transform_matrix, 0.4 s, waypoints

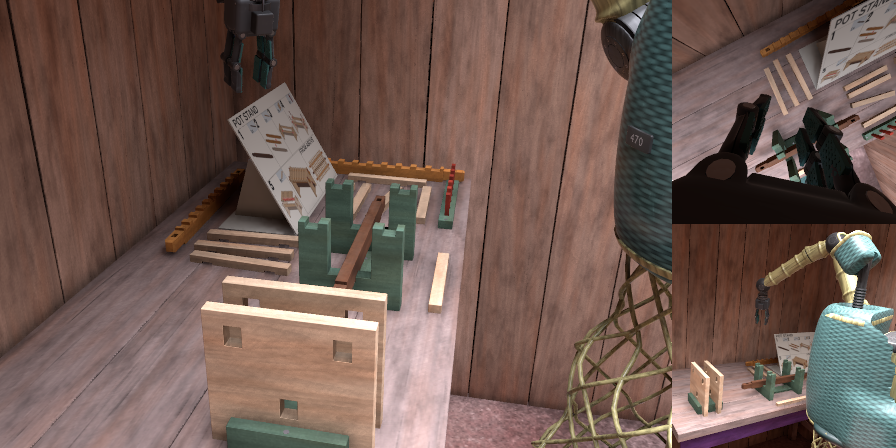R 761 -336 398, 10 -22 -97, -90 -44 1, 45. Base. Camera 767 848 621, -13 -91 -40, -99 14 0
matrix: 0.424 -0.900 0.101 0.761 -0.872 -0.436 -0.222 -0.336 0.244 0.006 -0.970 0.398; gripper: 0.045
base: 0.000 0.000 0.000

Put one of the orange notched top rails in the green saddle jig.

matrix: 0.082 -0.996 0.021 0.823 -0.940 -0.084 -0.331 -0.470 0.332 0.007 -0.943 0.367
